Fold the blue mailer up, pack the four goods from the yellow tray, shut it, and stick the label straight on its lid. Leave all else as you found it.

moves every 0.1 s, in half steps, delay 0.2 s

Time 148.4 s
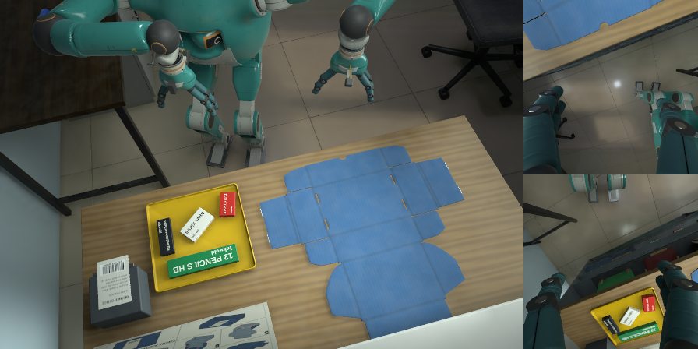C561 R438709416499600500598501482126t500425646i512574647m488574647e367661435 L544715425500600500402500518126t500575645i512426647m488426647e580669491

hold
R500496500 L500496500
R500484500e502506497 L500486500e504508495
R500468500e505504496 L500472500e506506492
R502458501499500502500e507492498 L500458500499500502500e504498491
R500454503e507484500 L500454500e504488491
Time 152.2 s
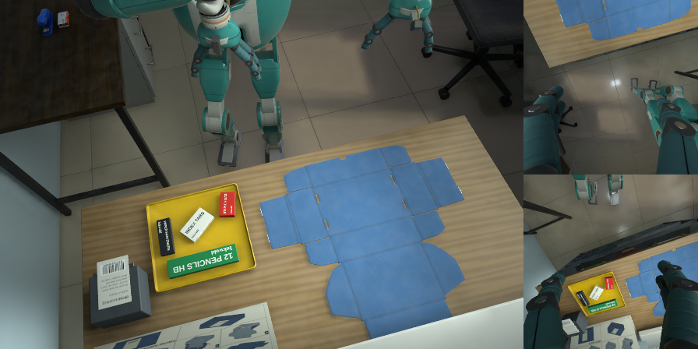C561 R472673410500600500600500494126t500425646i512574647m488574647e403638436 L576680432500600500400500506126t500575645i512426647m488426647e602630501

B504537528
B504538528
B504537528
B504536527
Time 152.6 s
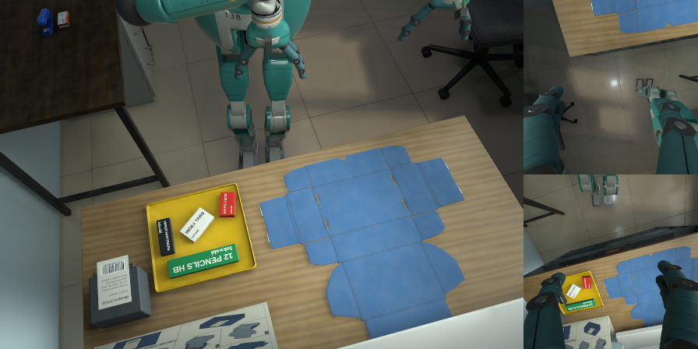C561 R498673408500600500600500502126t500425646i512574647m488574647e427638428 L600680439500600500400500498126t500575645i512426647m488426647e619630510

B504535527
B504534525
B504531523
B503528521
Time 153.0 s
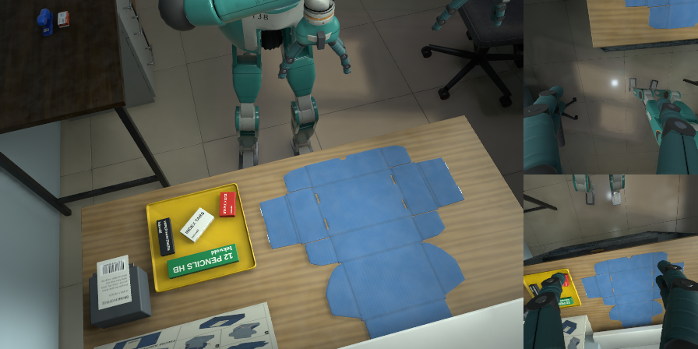C561 R523673409500600500599500511126t500425646i512574647m488574647e451638423 L622680448500600500401500489126t500575645i512426647m488426647e635630520

B503525519
B503522517
B502519514
B502515511
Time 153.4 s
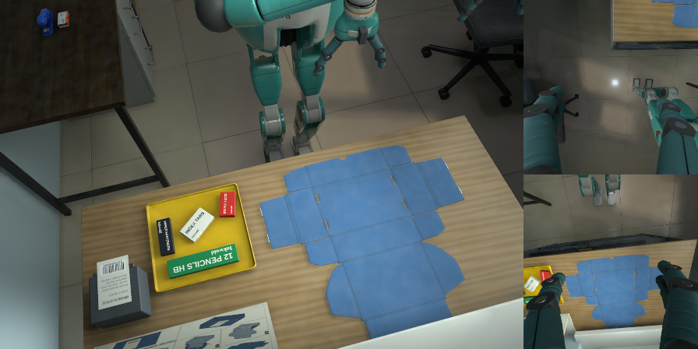C561 R542673411500600500599500517126t500425646i512574647m488574647e470638420 L638680457500600500401500483126t500575645i512426647m488426647e647630530

B502511508
B501506505
hold
hold
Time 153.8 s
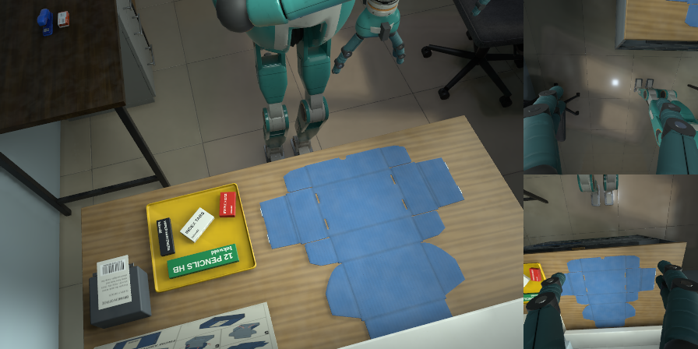C561 R552673412500600500598500520126t500425646i512574647m488574647e481638419 L646680461500600500402500480126t500575645i512426647m488426647e654630535

hold
hold
hold
E498501
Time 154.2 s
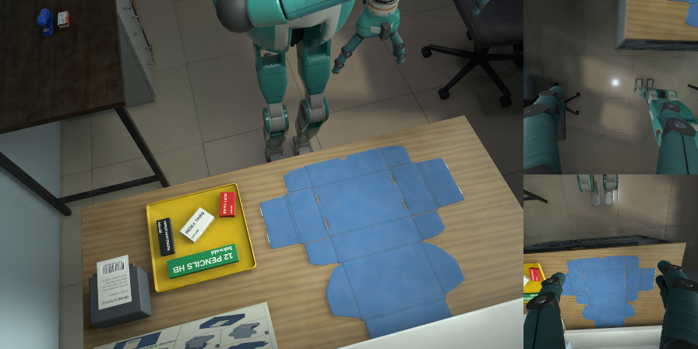C561 R551673412500600500598500520126t500425646i512574647m488574647e481637419 L646679461500600500402500480126t500575645i512426647m488426647e654630535

E482509
E453523
E419540
E391554
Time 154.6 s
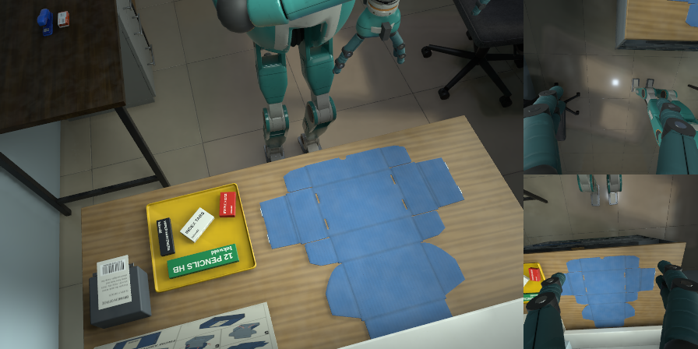C561 R552673412500600500598500520126t500425646i512574647m488574647e481638419 L646680461500600500402500480126t500575645i512426647m488426647e654630535

E375562
E376561
E393553
E425537
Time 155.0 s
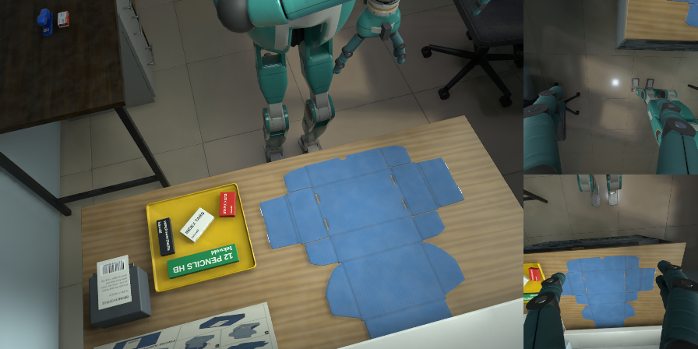C561 R552673412500600500598500520126t500425646i512574647m488574647e481638419 L646680461500600500402500480126t500575645i512426647m488426647e654630535

hold
hold
hold
hold
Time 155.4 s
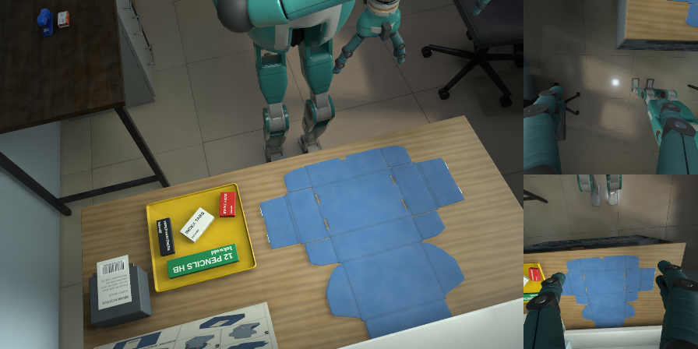C561 R552673412500600500598500520126t500425646i512574647m488574647e481638419 L646680461500600500402500480126t500575645i512426647m488426647e654630535

hold
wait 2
R479524463489486504500t500508500i500492500m500492500e474480497 L487500465480492528500t500492500i500509500m500509500
R457550423480470508500t500512500i500488500m500488500e453472492 L474502429457486556500t500488500i500512500m500512500
R446558407478466510500t500511500i500489500m500489500e451492492 L468502409453482568500t500489500i500511500m500511500
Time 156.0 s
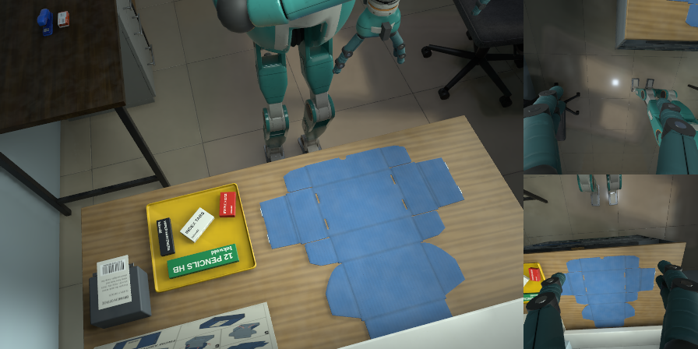C561 R550675409499600496597502524126t500427646i512572647m488572647e479636419 L645680458492599494403491478126t500574646i512428647m488428647e655631536

R447558411478466510500t500509499i500490499m500490499 L465504405457482569500t500491499i500511499m500511499
R450552416478468510500t500507500i500489500m500489500e475512495 L464500400459482567500t500493500i500511500m500511500e510546480
R455552423480470510500t500506500i500489500m500489500e463520492 L465504403466482564500t500494500i500511500m500511500e513584468
R457548423478468508500t500506500i500488500m500488500e459526491 L462504398470482563500t500494500i500512500m500512500e510616453
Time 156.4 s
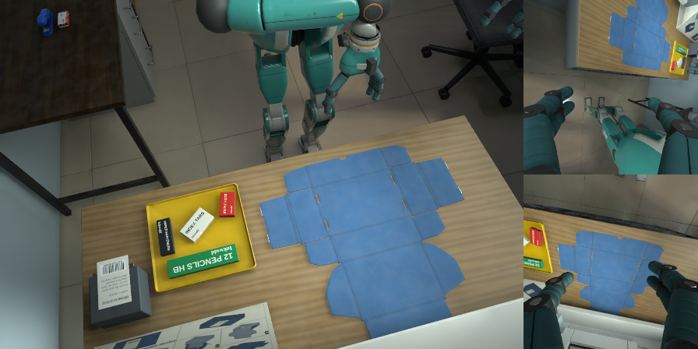C561 R540686392495598481589513544103t500439646i512559647m488559647e471636417 L638680440454581464421444477103t500561646i512441647m488441647e656637536

R452558418478466510500t500507500i500489500m500489500e455540492 L456510389474482564500t500493500i500512500m500512500
R449550412476466509500t500507500i500489500m500489500 L451500383479480563500t500493500i500512500m500512500
R447560411476466509500t500508500i500488500m500488500 L449506383485480562500t500492500i500512500m500512500
R447560413475466511500t500508500i500488500m500488500 L451506385490480557500t500491500i500512500m500512500
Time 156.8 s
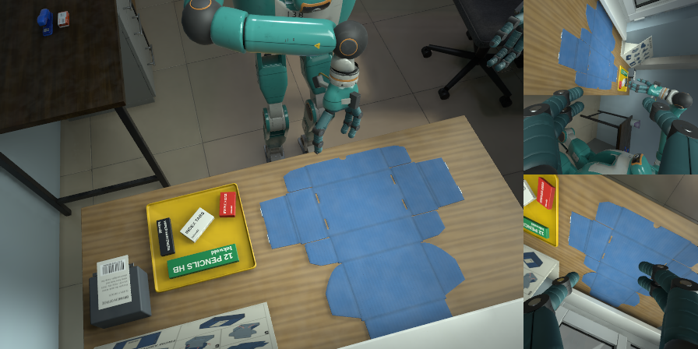C561 R528699371495592462571530563079t500448646i512544647m488544647e460643416 L627680413429537440466407484079t500553646i512457647m488457647e656666521

R447558413475466511500t500509500i500488500m500488500 L451504383493478552500t500491500i500512500m500512500
R449556414476466509500t500509500i500488500m500488500 L451502383498476547500t500491500i500512500m500512500
R449558414476466509500t500509500i500488500m500488500 L451504383503476544500t500491500i500512500m500512500
R448560416478464510500t500511500i500487500m500487500 L451504383506476540500t500488500i500512500m500512500
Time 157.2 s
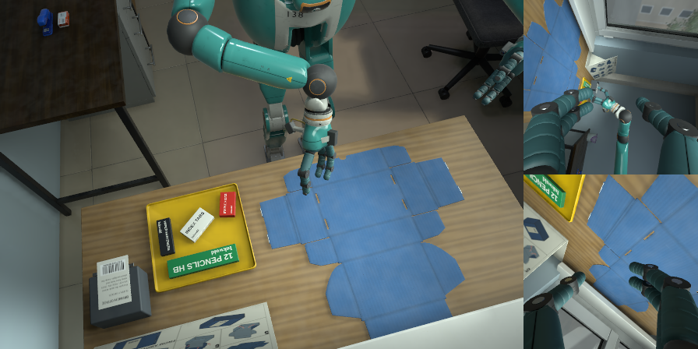C561 R518710354499585447553545571059t500456646i512532647m488532647e453649416 L618681390430507429503401487058t500544646i512469647m488469647e650682507

R449558414478464510500t500512500i500487500m500487500 L451502383509474535500t500488500i500512500m500512500
R449558414476466509500t500512500i500489500m500489500 L449502385514474530500t500488500i500511500m500511500
R448558416476466509500t500513500i500494500m500494500 L449502385517474526500t500487500i500506500m500506500
R462542439482474506500t500513500i500496500m500496500 L464500417513480517500t500487500i500504500m500504500
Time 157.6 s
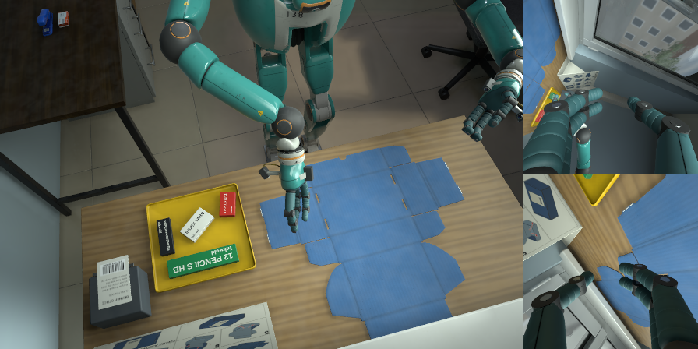C561 R507723334508575434529561574032t500469646i512518647m488518647e446657418 L607681364444493418533407485032t500531646i512482647m488482647e638691489

R483518472t500513500 L485500462t500487500
R499500496496498499500t500507497i500493497m500493497 L503500495502496500500t500493498i500507498m500507498
Rt500504499i500499499m500499499 Lt500496500i500501500m500501500
R500500500t500502500 Lt500498500
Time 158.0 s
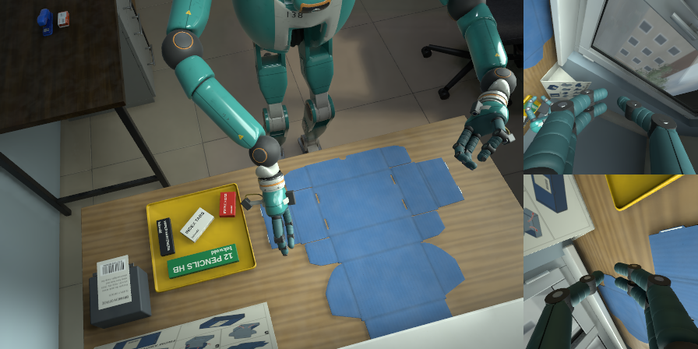C561 R500730324516568429516569570012t500484646i512513647m488513647e446663419 L600681350454493412544412483012t500516646i512487647m488487647e629689476

Ri500502501m500502501
hold
L511500496498494498500i500499500m500499500
L552498476491466486500
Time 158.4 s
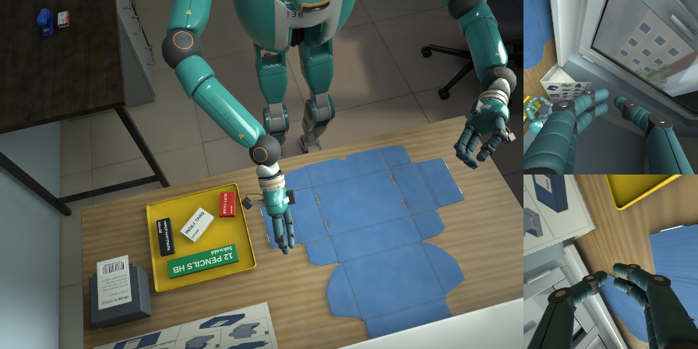C561 R500730324516568428516570570008t500486645i512512646m488512646e446663419 L601681350454493411545412483008t500513646i512489647m488489647e630689476

L587502457489440475500
L578524459501438478500
L558548469515444487500e517448479
R500500500 L539574480526452495500e506450473
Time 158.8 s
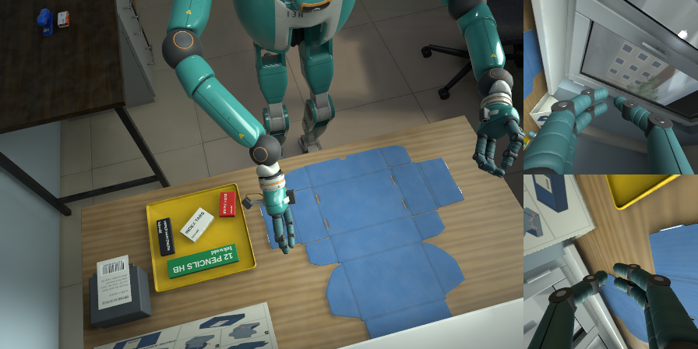C561 R500730324516568428516570570008t500487646i512512646m488512646e446663419 L614682344481493402536407500008t500513646i512488647m488488647e630689476

L514606491541462500500e497450465
L497618504550474504500e493452466
L482620517554482507500
L469618530554488507500
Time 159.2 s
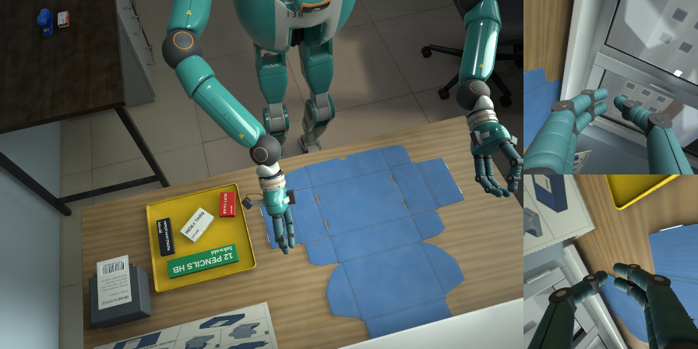C561 R500730324516568428516570570008t500487646i512512646m488512646e446664419 L621700341512516402534407489008t500513646i512488647m488488647e631679470

L461612539553494509500
L464588535543498509500
L482542519522498505500
L495512505
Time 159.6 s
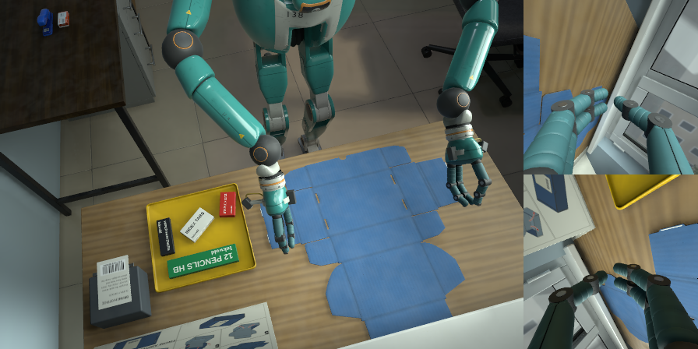C561 R500730324516568428516570570008t500487646i512512646m488512646e446663419 L615726348518552417541419458008t500513646i512488647m488488647e628672464

L498500500502500500500
hold
L500498500
R502510498 L502512500
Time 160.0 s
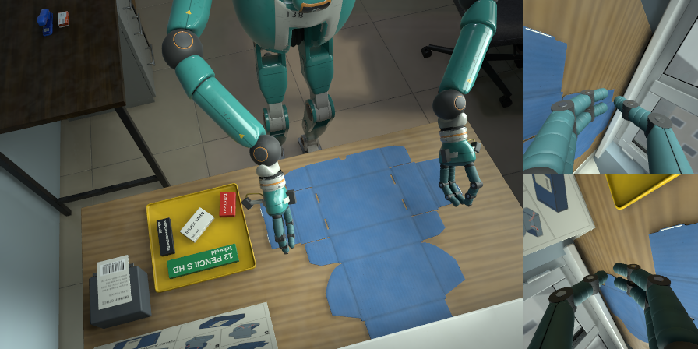C561 R500730324516568428516570570008t500487646i512512646m488512646e446663419 L613730350518557420542422453008t500513646i512488647m488488647e626671462

R511532498498500500500 L502534500
R516548499496500499500 L500552498
R517552497496500499500 L502556498
R513544497496500499500 L502548498
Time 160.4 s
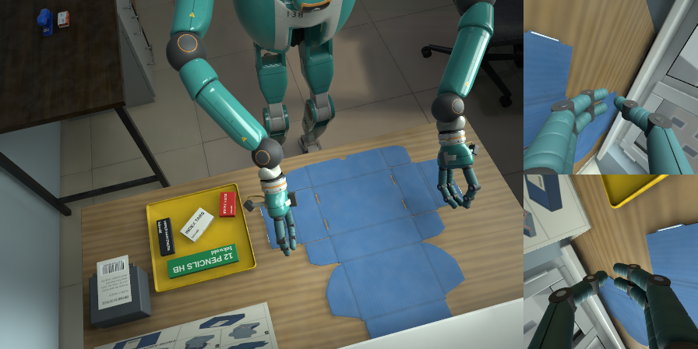C561 R502735324516567428516570569008t500487646i512512646m488512646e448666419 L614735350518557420542422453008t500513646i512488647m488488647e625673462

R506532499 L500536500
R502522500 L500524502
R500520502 L499524504
R499520504 L501526504i500495502
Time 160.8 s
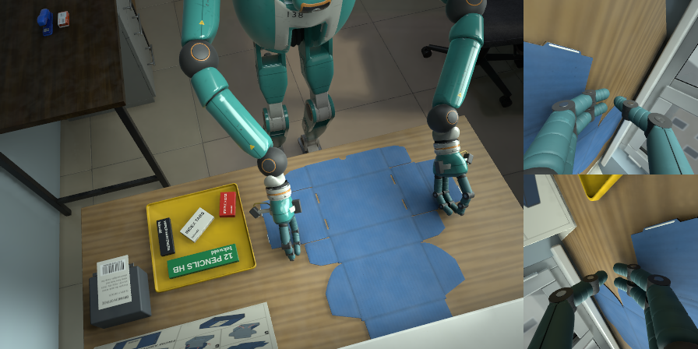C561 R504743323516566426517572568008t500487646i512512646m488512646e453673420 L614743349518557420542422454006t500513646i512491646m488488647e621679461

R497518505i500505502 L500522508i500491503
R493514513508500502500i500509503 L501518516508498502500i500487504
R488512526525500507500i500512504 L498516530522498505500i500483505
R485510540535500509500i500515505m500503501e492460488 L495514542535500507500i500480506m500495501
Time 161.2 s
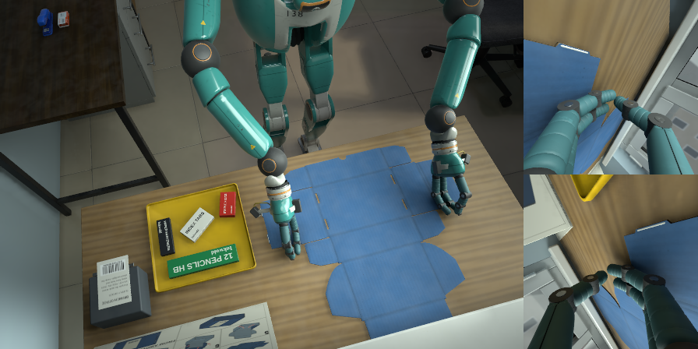C561 R504745324517566427517571568003t500487646i512502643m488510646e454674421 L613745350518558420542422453000t500513646i512500643m488491646e620680462

R483508550527500506500i500517505 L494512550545500509500i500478507
R481508559516500503500i500518505m500503501 L492512558540500506500i500476507m500494502
R480508567i500518505m500501500 L486510567522502503500i500476506
R481508572i500519505 L485510572i500477505m500500501
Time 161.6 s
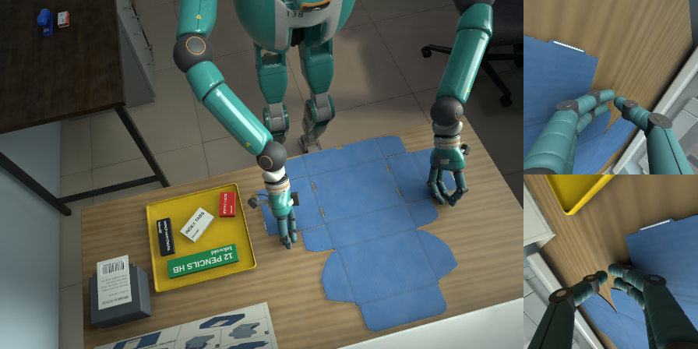C561 R501745335514580442514557581005t500487646i512506645m488512647e448666419 L611746361514579440547441434005t500513646i512494645m488487647e624669460

R480510574502500500500i500519505 L487512573504500501500i500478505m500501500
R481510572i500519504 L485512570i500478504m500502499
R482512568i500519504 L486514569
R484512564i500520504 L486514565i500478505
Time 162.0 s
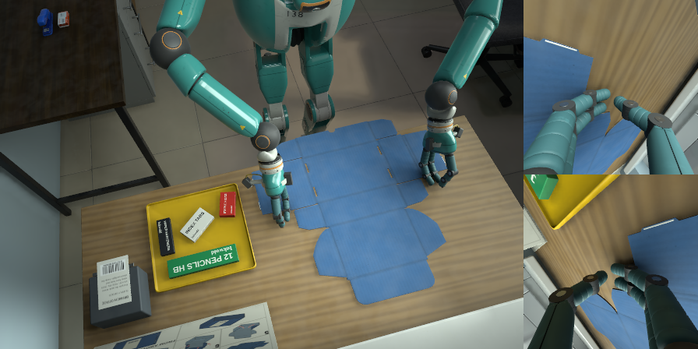C561 R498745348513580442513556581007t500487646i512508646m488512647e438664421 L608745373513581442547444432007t500513646i512491646m488487647e631667465

R486512558502500500500 L488514559i500477505
R489502543i500520505 L491502543
R494478521i500521505 L498480520i500477505
R499450516t500493500i500528503m500507500 L495452513t500508500i500470503m500492500
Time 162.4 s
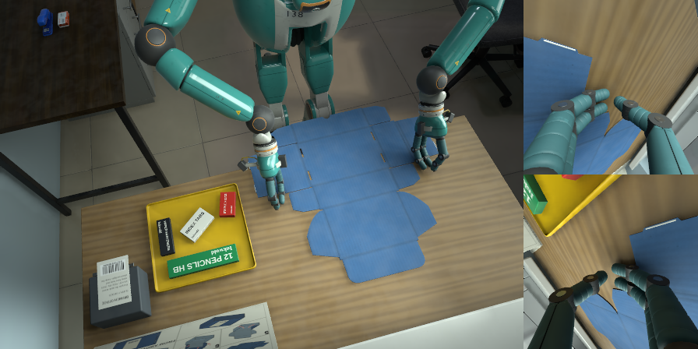C561 R495745360513581442513556582008t500487646i512510646m488512647e429664424 L605745385513581442547444432007t500513646i512490645m488488646e637667472

R502426531t500484500i500531498m500516500 L484428529t500516500i500467499m500484500
R502432541t500477500i500516497m500523500 L480432537t500523500i500483497m500476500
R501468527t500473500i500511497m500527500 L489466524t500527500i500491497m500473500
Rt500475500i500508499m500525500 Lt500525500i500495499m500475500
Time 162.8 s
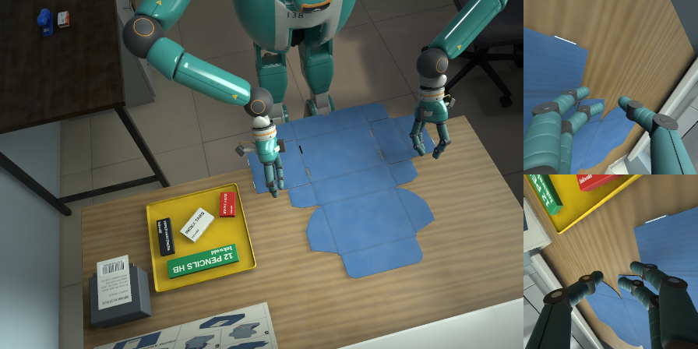C561 R495733366513580442513556582036t500477646i512540648m488521647e424657425 L603733390513581442547444432038t500523646i512457649m488479647e641661474

R500506498
Li500497500
hold
hold
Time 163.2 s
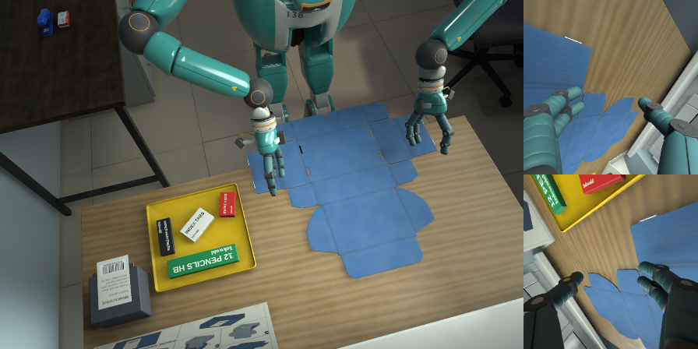C561 R495731368513581442513556582081t500450646i512549647m488548647e423655425 L602731392513581443547444432081t500550646i512451647m488452647e642658476

R498504502 L500506502
R498506502
hold
hold
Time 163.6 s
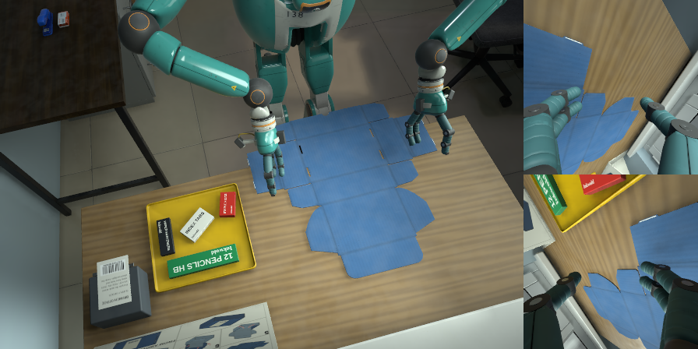C561 R495731368513581442513556582084t500449646i512550647m488549647e423655425 L602731392513581443547444432084t500551646i512450647m488451647e642658476

hold
R526504514511512496500e530498486 L463496529500504498500
R552504525522526492500 L428488559501508494500
R563502530526532491500 L418486571502510492500
R561506531528530492500 L418488569504510493500
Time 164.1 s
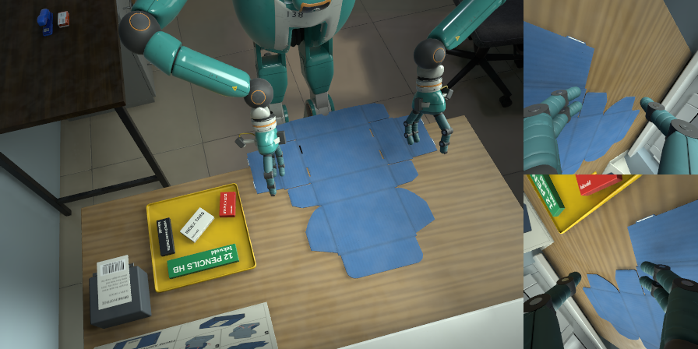C561 R497731369512582445517553583084t500449646i512550647m488549647e425655424 L599731394513581442546444431084t500551646i512450647m488451647e642659476

R559506529526530491500 L418492569503510495500
R557506528526530491500 L422498569501508494500
R559510529527530489500 L425512574502508492500
R557516528527530489500 L429524577504510493500
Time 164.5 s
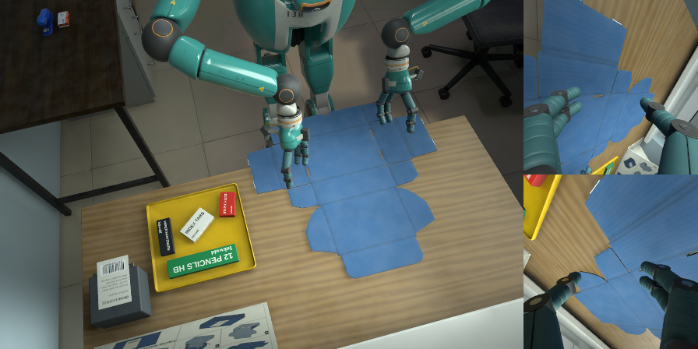C561 R510732376507591460540534585084t500449646i512550647m488550647e438657420 L581728409513581442537442427084t500551646i512450647m488451647e639661472

R554524526526530491500 L431530577503510495500
R552530525526530491500 L434538572501508494500
R550536525526530491500 L444558552502508492500
R545536522522528490500 L458576524502510492500
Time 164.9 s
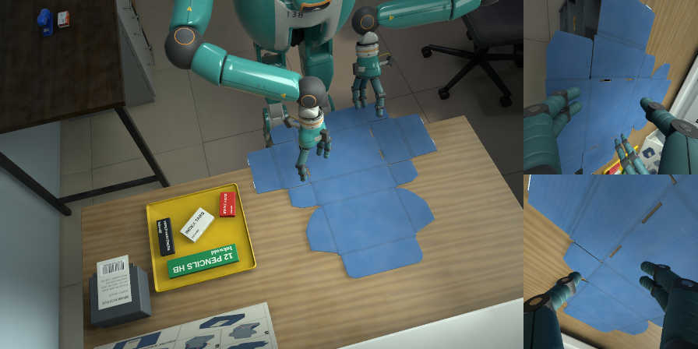C561 R523735383507597477561514578084t500449646i512550647m488550647e450662418 L565732426513581443529442424084t500551646i512450647m488451647e630670465

R528534512513518495500 L479572483503510495500
R509532504 L493552456503508495500
R500530500 L499526465501506496500
R500528500 L501504488
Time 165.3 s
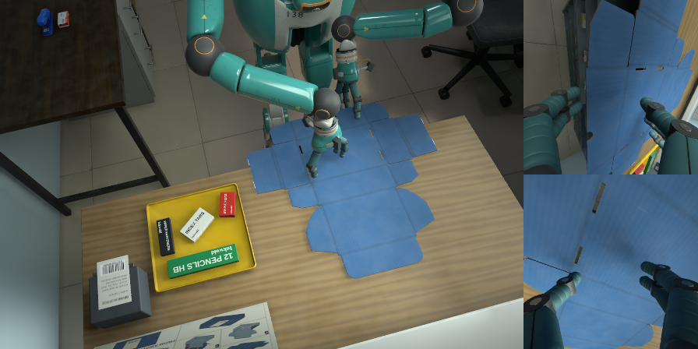C561 R532743387509599492575498566084t500449646i512550647m488550647e459669419 L556746431513581443521441422084t500551646i512450647m488451647e620681462

R498528500 L502470502
Rt500501500 L499438504
L502428492
Rt500502500 L505428478
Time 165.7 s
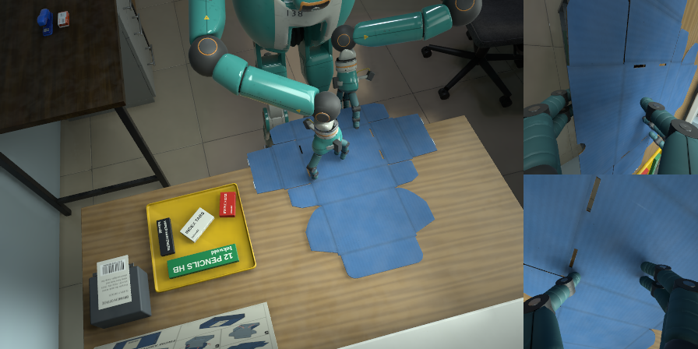C561 R532745387510599492575498566085t500448645i512550646m488550647e460670419 L555746427513581442518441421084t500551646i512450647m488451647e619679461

L507436465
L509446455
Rt500503501i500500502 L512460445i500504500m500504500
L513472439
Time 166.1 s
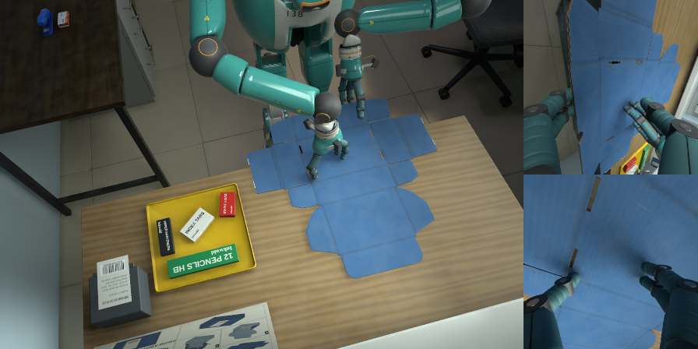C561 R532745387509599492575498566085t500448645i512550645m488550647e460670419 L556732424513581442518441421087t500551646i512447647m488447647e621670458

L515486438i500506500m500506500
L515500438i500507500m500507500
R498526502500498500500i500500502 L514510442i500507500
Rt500504501 L513516450i500508500m500507501
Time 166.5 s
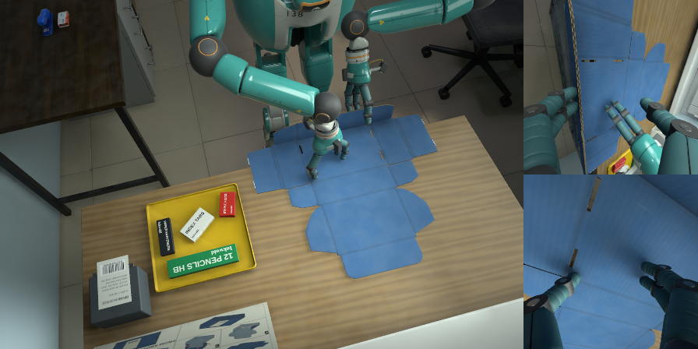C561 R532745387509599492576498565085t500448645i512550646m488550647e460670419 L559726413513581443518441421088t500551646i512446646m488447646e623664457

L509514469
Ri500501502 L504506491i500507500m500506500
L496494520m500505500
R498528502 L491482545
